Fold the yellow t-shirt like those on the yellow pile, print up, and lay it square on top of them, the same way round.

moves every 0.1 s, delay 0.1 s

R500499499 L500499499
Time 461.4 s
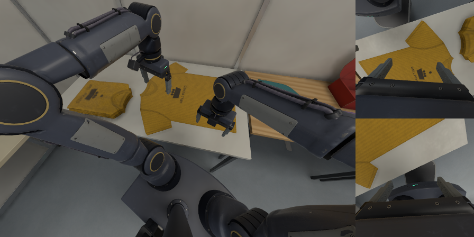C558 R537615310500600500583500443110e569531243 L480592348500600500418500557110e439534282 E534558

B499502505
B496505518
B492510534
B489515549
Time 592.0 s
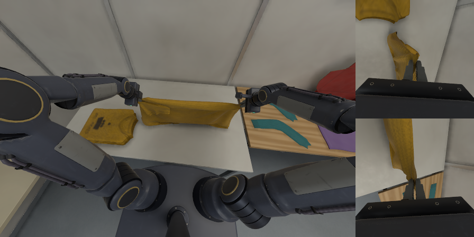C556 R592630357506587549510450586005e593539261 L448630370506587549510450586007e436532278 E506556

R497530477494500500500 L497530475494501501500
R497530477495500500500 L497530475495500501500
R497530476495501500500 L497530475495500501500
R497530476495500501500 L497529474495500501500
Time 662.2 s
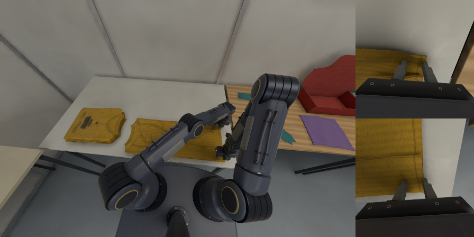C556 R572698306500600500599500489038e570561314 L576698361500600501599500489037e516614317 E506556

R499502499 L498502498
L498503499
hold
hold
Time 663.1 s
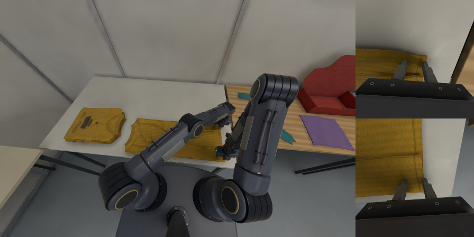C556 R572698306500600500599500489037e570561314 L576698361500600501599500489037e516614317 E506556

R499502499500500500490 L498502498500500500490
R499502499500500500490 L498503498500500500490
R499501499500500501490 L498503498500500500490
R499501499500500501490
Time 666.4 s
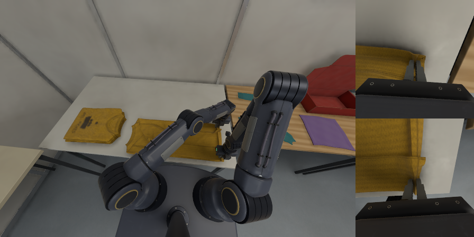C556 R570692306500600500600500491008e568555309 L575693360500600500600500491004e514607318 E506556

R486480501 L486479501
R484482501 L484481501500501501500
R482483500 L482482501
R483486500 L483485500
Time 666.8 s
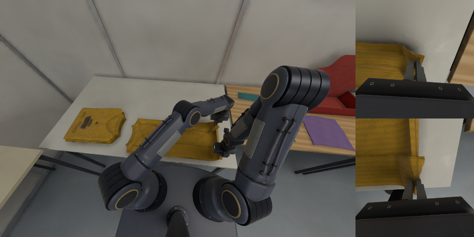C556 R564683307500600500600500491008e565547300 L569684361500600500600500491004e509595320 E506556

R485489501500501500500 L485489500
R489493501 L489493501
R493496500 L493496500
L497498499
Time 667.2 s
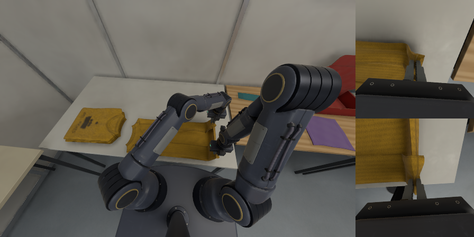C556 R559679307501600500600499491008e561543295 L563679362500600500600500490004e505587321 E506556

hold
L499499499
hold
hold
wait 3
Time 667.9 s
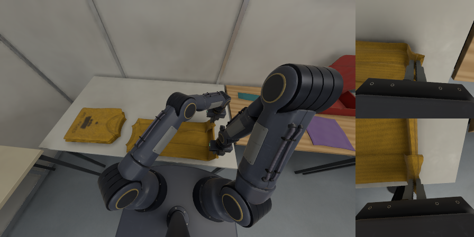C556 R558678307500600500600500490007e560542295 L563679362500600500600500490004e505586322 E506556

hold
hold
hold
hold
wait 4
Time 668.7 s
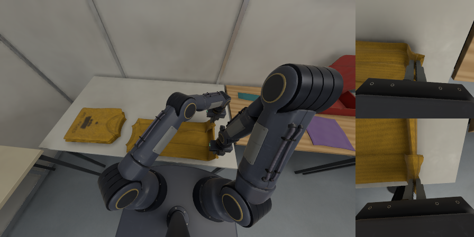C556 R558678307500600500600500490006e560542295 L563679362500600500600500490004e505586322 E506556

hold
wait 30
R498499499500499500500 L498498499
R497498499 L497497500501499500500
R496496500 L496495500
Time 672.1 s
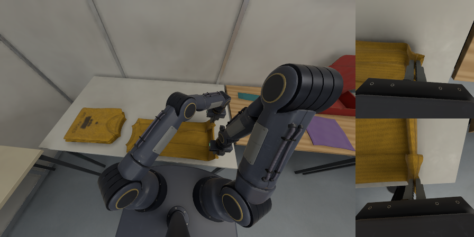C556 R558678307500600500600500491005e560542295 L562678362500600500600500490004e505586321 E506556

R494494500 L494493499
R491491500 L491490500
R489488500 L489488501
R486485500 L486485500
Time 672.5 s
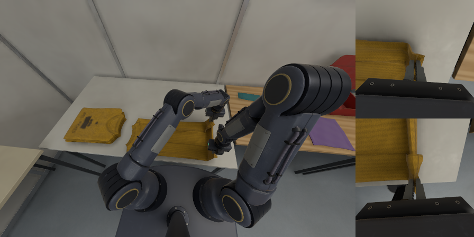C556 R555675307500600500600500491005e559541292 L560675363500600501600500491004e503583321 E506556

R483483500 L484483500
R480482500 L481482501
R478480501 L478480502
R475479502 L475478502
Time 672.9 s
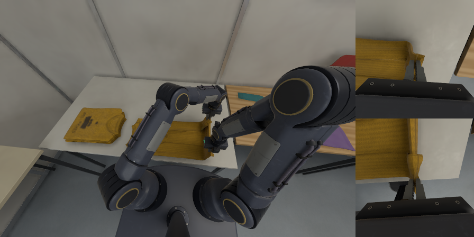C556 R548668308500600500600500491005e557536284 L553668363500600501600500491004e497575322 E506556

R473479502 L473478501
R473480501 L473480501
R472480501 L472480502499500500500
R472482501 L472481502
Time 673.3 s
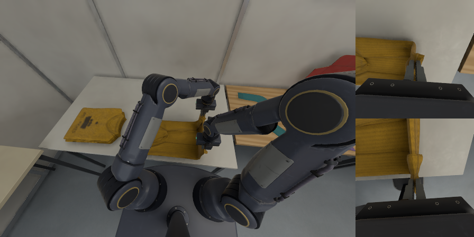C556 R536659309500600500600499491005e555533276 L542659365500600501600500491004e488566321 E506556

R472483502500501500500 L472483502500501500500
R471483502 L471483501
R470483502 L470482501500500499500
R469484502500500499500 L470483502
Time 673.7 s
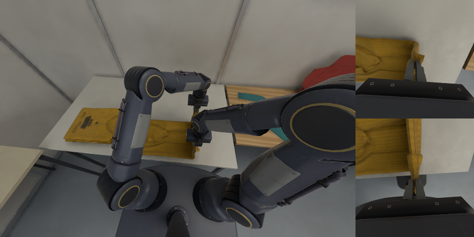C556 R524652311501600500600499490005e553531272 L530652366500600500600500490004e478558320 E506556

R468484501 L469484502500500499500e478486493
R467486501500500499500 L468486501
R467489501500500499500 L467488502500500499500
R468493502500501499500 L468493502
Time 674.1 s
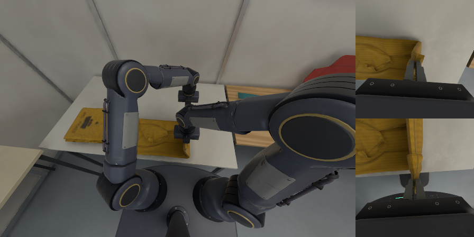C556 R510645312503600500600497490005e547531271 L516646367502600500599498490004e467552317 E506556

R468496502500500499500 L468496502499501499500
R467499502500500499500 L467499502500501498500
R466502502500500499500 L467501502500500498500
R466503502500500498500 L467502501
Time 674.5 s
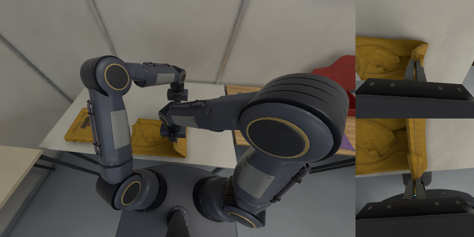C556 R496644313504600499599495490005e537533273 L502645369505600500599495489004e457549315 E506556

R466504502 L467503501500500499500
R467505501500501499500 L467504502
R469506501500500499500 L469506502500500498500
R471509502500500498500 L471509502
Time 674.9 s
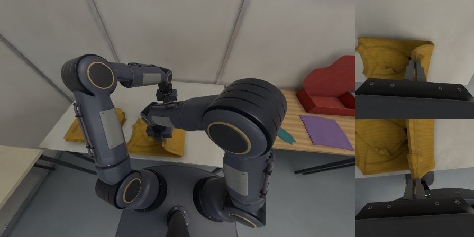C556 R482646315507600499599493489005e525538276 L488646370507600500599493489004e448548314 E506556

R473512502500500498500 L473512501500501498500
R473517501500500498500 L474516501500501498500e488505504
R474520501500500498500 L475520501500500498500
R476522501 L476523501500500498500e481512509
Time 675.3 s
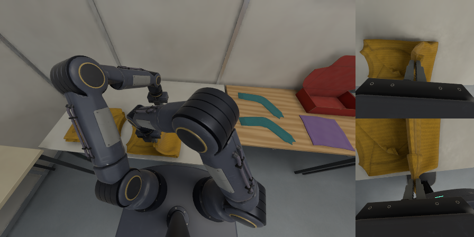C556 R469653316511599499599489490005e513545279 L476653371510599499599490488004e441549314 E506556

R476524501500501499500 L476524501500500498500e473517510
R476525501500500498500 L476524501500500498500e471520509
R476524501500500498500 L476523501500500498500e471521508
R476523501500500499500 L477523501500500498500e471522507
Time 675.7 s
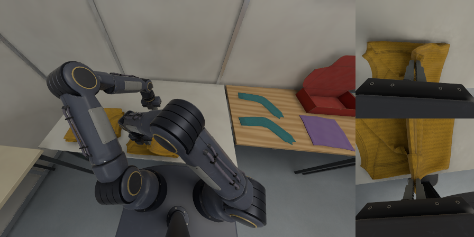C556 R459663317514599498598486489005e502555282 L465663372513599499598487489004e431555318 E506556

R476523501500500499500 L476523501500500498500e471523506
R477522501501500499500 L477522501500500498500e472523504
R478522501501500499500 L478522501500500498500e472525503
R477523500500500499500 L478523501e471528502
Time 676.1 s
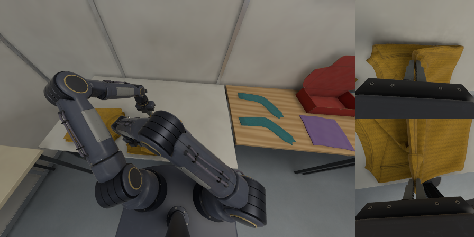C556 R448674318516599498598484489005e492567284 L455674373517599498598483489004e419565320 E506556

R478522501500500499500 L478522501500500499500e475526501
R479521501500500499500 L479521500500500499500e477525499
R479520501500500499500 L479520501500500499500e479525498
R482517501 L482516501500500499500e482522497
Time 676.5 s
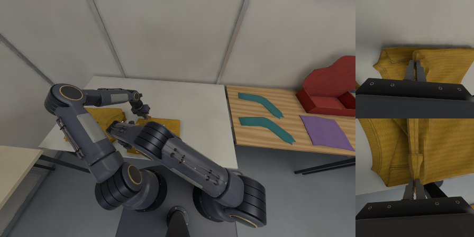C556 R438684319519598498598481489005e484581286 L445684374518598498598481489004e407576321 E506556

R484515501500500499500 L484514501500500499500e483521497
R486511501 L486511500501500499500
R488509500 L488509500500500499500
R492507500500500500500 L492506500
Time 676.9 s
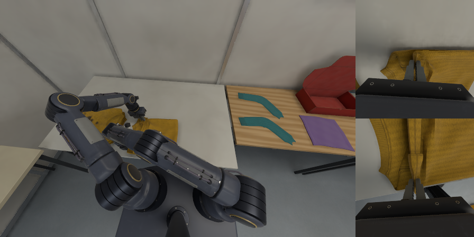C556 R431690320520598498597480489005e480595286 L438690375520598498597480489004e401585320 E506556

R495505500 L495505500
R497502500 L496503499e494509498
R498501499 L498501499e494507497
Le498503499
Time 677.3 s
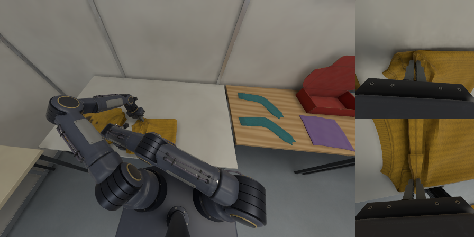C556 R429692320521598497597479489005e479602287 L435692375520598497597479489004e398588319 E506556

hold
hold
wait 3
R502500499 L502499499
hold
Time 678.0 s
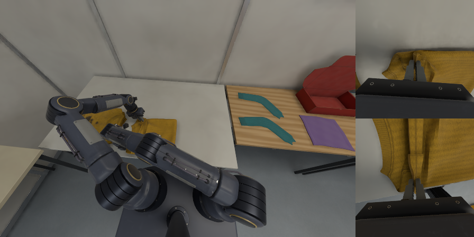C556 R428692320521598497597479489005e479602287 L435692375520598497597479489004e398588319 E506556

hold
hold
R500499498501501500527 L500499499501500500528
R499499499501501501500 L498498499501501501500
R496499499501501503500 L495498500500501502500
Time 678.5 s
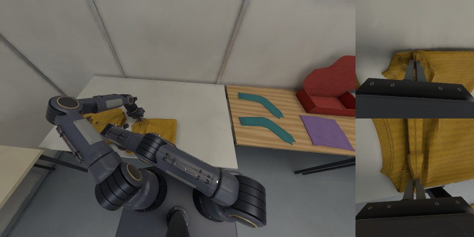C556 R428692320520598498597479488005e479602287 L435692375520598498597480488006e398588319 E506556

R493498500500500504500 L493498500500500504500
R492498500500500504500 L492498500501500505500
R493499500501500504500 L492498500501500504500
R494498499501500504500 L494498500500500503500
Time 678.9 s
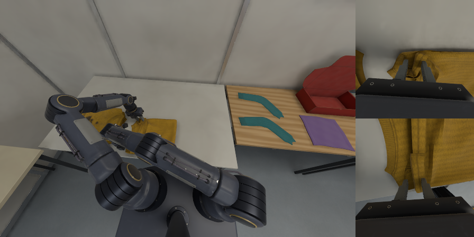C556 R425692321515599498598485488032e479602287 L432692376515599499598485488032e399586319 E506556

R496498499 L496499500
L499499499
hold
hold
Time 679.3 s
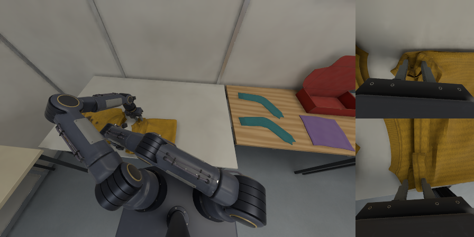C556 R424692321513599499598487488032e479601287 L430692376513599498598487488032e399586319 E506556

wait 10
R501497499500500501520 L500497499501499501520
R500494499 L500494499
R500487499500500501500 L499487499500500502500
R499482499500500502500 L498481500500500503500
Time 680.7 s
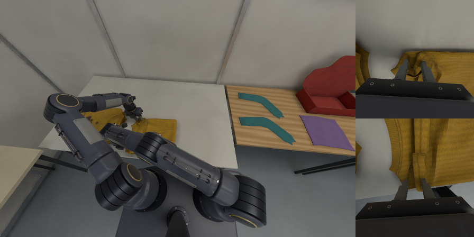C556 R423691321512599499599488488032e479600287 L430691376512599499599488488033e400585319 E506556

R499477500500499504500 L499476500500500504500
R502474500500499504500 L502474499500500504500
R510474500500500504500 L510475497501500504500
R521477498500500503500 L519477496501500503500
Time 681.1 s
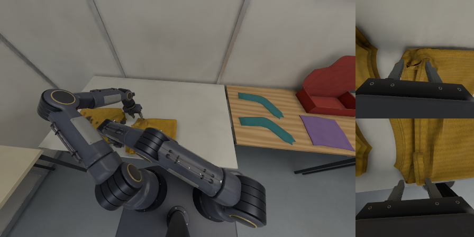C556 R423681321507600499599493488052e482591287 L430681376507600499599493488052e402578317 E506556

R533481498 L530481495500499502500
R541486498501499501500 L539486495500499502500
R543492498501499502500 L542492494500500502500
R539496497500500502500 L539496494
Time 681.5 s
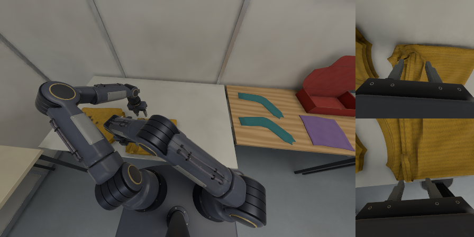C556 R436674321504600500599496489052e490572286 L442674375503600500599497489052e408570318 E506556

R538499498 L538499493500500501500
R539499498500500501500 L538500493500500502500
R540499498 L539499493
R539499498500500501500 L538499493500500501500
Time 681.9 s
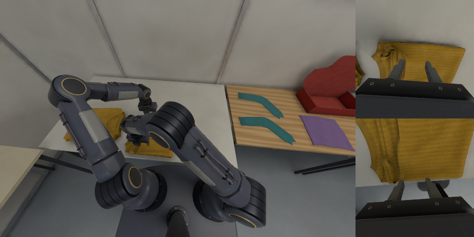C556 R452673320501600500599499489052e499561287 L458673372501600500599499489052e417569322 E506556

R538500498 L538500493
R538500498 L538500493
R538502498500500500500 L538502494
R537506498 L536505494
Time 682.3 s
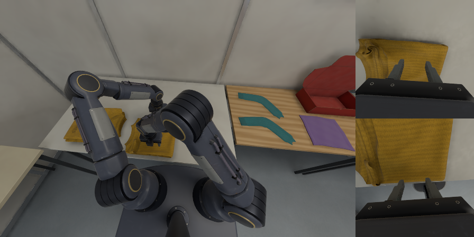C556 R468673319500600500599500489052e508554288 L474673369500600500599500489052e426569327 E506556

R533509498 L533509495
R530510498 L529510496
R524509498 L523509496
R518507499 L518507496e512509508
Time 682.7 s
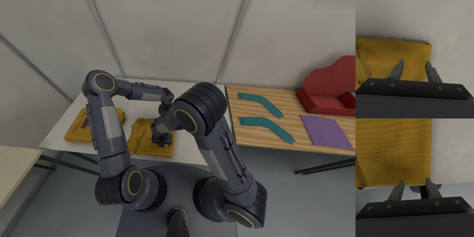C556 R483677319500600500599500489052e514551291 L488677367500600500599500489052e436572332 E506556

R512504499 L511504497e507507505
R507502499 L506502498e504504503
Le502502502
hold
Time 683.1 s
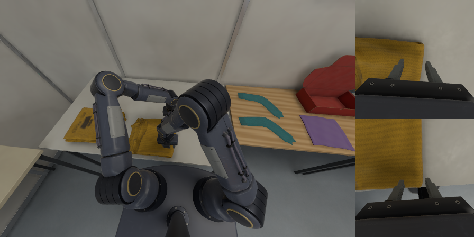C556 R488679318500600500599500489052e515551293 L493679366500600500599500489052e439574334 E506556

R500500499
L500500499500500501500
hold
L501499499
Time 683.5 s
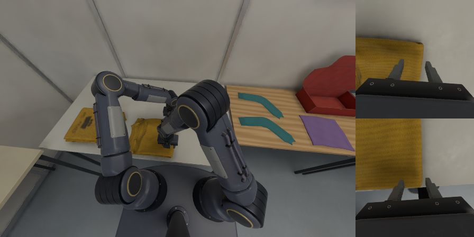C556 R489680318500600500599500489052e515552293 L494680366499600500599501489052e440574334 E506556

L501499499
R500502499 L501502499
R501506499 L501506499
R501511498 L501511499
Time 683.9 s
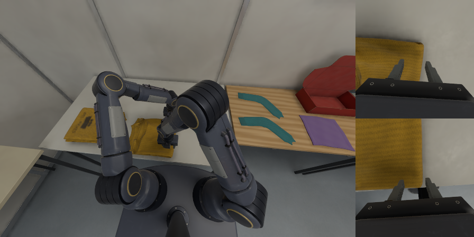C556 R488680318500600500599500489052e515552293 L494681366499600500599501489052e440574335 E506556

R501515498 L501514499
R500517498 L501516499501500499500
R501518498 L501517498
R501518498501501500500 L501517498
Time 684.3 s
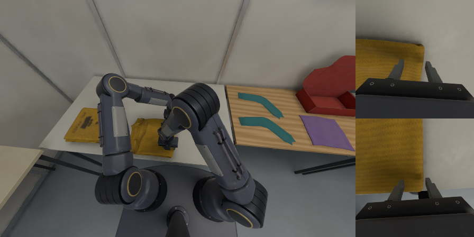C556 R488687318500600500599500489052e512556296 L494687366500600501599500489052e441578336 E506556

R501516498 L501516499
R501512498 L501512499
R501508498 L501508499500500500500
L501503499
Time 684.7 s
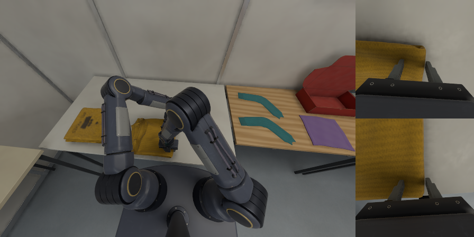C556 R489694317500600500599500488052e508561298 L494694365500600500599500489052e443582338 E506556

R500501499
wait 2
R501499499
hold
R501500499 L501501499
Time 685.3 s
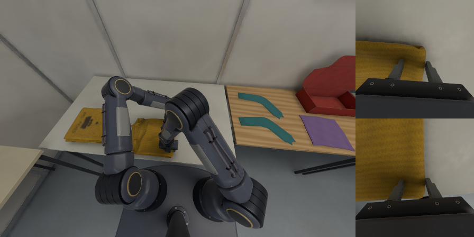C556 R488694317500600500599500488052e507562298 L494694366500600500599500489052e443582339 E506556

R501502499 L501502499
R501503499 L500502499
R500502499 L500502499
R500502499 L500503499
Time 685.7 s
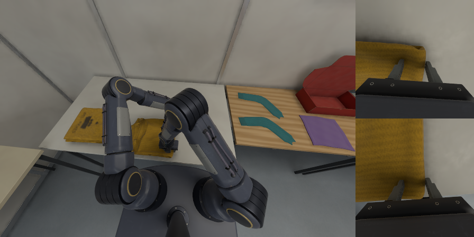C556 R489695317500600500599500488052e507562299 L494695366500600501599500489052e443583339 E506556

R500502500 L501503499
R501503500 L501502499
R501503499 L501501499
R500502499 L500502499
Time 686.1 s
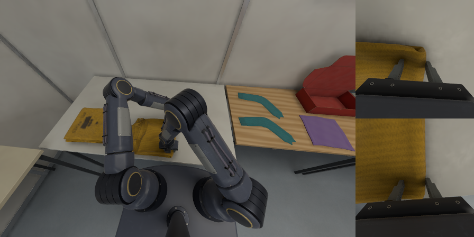C556 R489697317500600500599500488052e507563299 L494696366500600500599500489052e443584339 E506556

R500502499
L500501499
R501501499 L501501499
R501502499 L501502499
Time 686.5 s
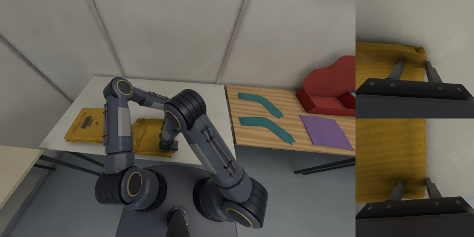C556 R488697317500600500599500488052e506564300 L494697366500600501599500489052e444584340 E506556

hold
hold
L500502499
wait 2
R501502499500500500490 L500501499500500499490
R501502499500500500490 L500502499500500499490
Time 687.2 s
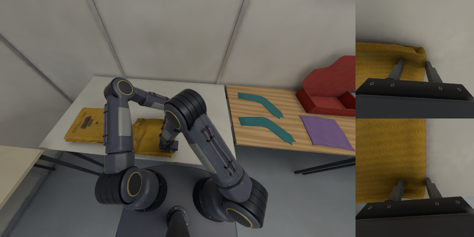C556 R488697318499600501599501488052e506564300 L494697366500600501599500489052e444585340 E506556

R501502499500500499490 L500502499500500500490
hold
R501502499500500499490
R502502499500500499490 L501502499500500499490
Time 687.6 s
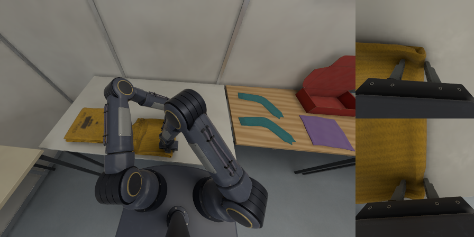C556 R488697318499600501599501488043e507564300 L494697366499600501599501489043e444584340 E506556

R502502498500500499490 L501502499500500499490
L501502498499500499490
R502503498499500499490 L501502498499500499490
R502503498499500499490 L501502499500500499490
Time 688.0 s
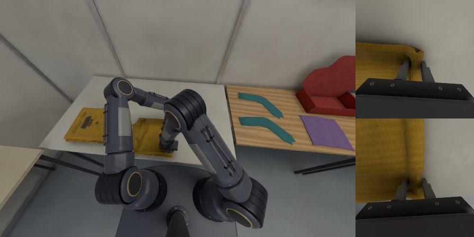C556 R488697318499600501599501488034e506564300 L494697366500600500599500489027e444585340 E506556

R503502498500500499490 L501502499500500500490
R503502498500500499490 L501502499500500500490
R502503498500500499490 L501502499500500500490
R502503498499500499490 L500502500500500499493
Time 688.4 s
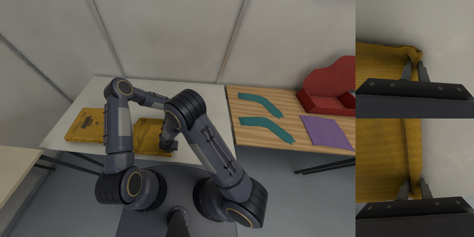C556 R488697318499600501599501488021e506564300 L494697366500600500599500489014e444585340 E506556

R502503498499500500490 L500502500500500499493
R503503498500500500492 L500502500500500500494
R502503498500500499492 L500502500501500500494
R502503498499500499493 L500502500501500500495
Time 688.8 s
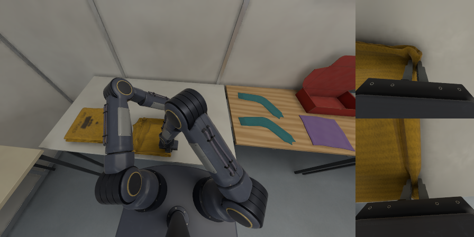C556 R488697318499600501599501488014e507564300 L494697366500600500599500489009e443585340 E506556

R503503498499500499493 L500502500500500500495
R503503498500500499494 L500502500500500500495
R502502497
hold
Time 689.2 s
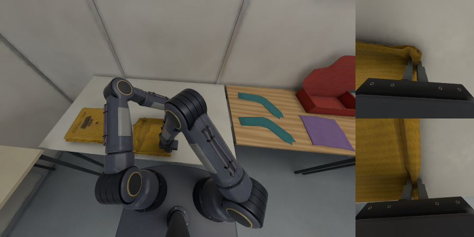C556 R488697318499600501599501488012e507564300 L494697366500600500599500489009e443585340 E506556

hold
R502503498
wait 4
R503501498499500499500 L500500500500501500500
R504500498498501499500 L501497500500502500500
R506496498 L504493501
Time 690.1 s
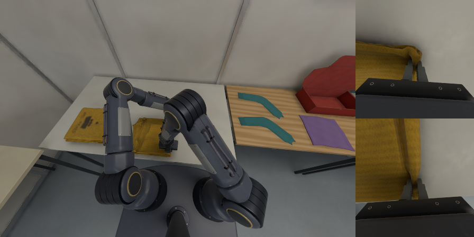C556 R488696318500600501599500488012e506564300 L494697366500600500599500489009e443585340 E506556

R508491499499500500500 L507490502
R513491501 L511491503
R517494502500499500500 L515494504
R522497504 L521496505500499501500
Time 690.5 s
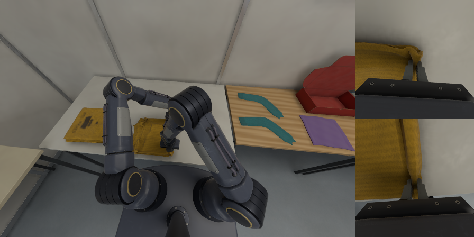C556 R491694318500600499599500488012e510561300 L497693366500600500599500487008e444583339 E506556

R525498507 L525497507
R528498508500499500500 L528498508
R529499508 L528499509
R528499508 L527499508501499499500
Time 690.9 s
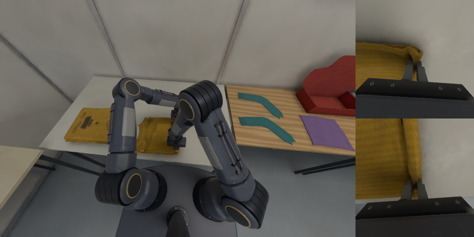C556 R502693321500600499599500489012e517559304 L507692369499600500599500488008e452586341 E506556

R526499507 L525498508
R526499506500499500500 L525498507501499500500
R526498507 L525499507
R525499506 L524499507
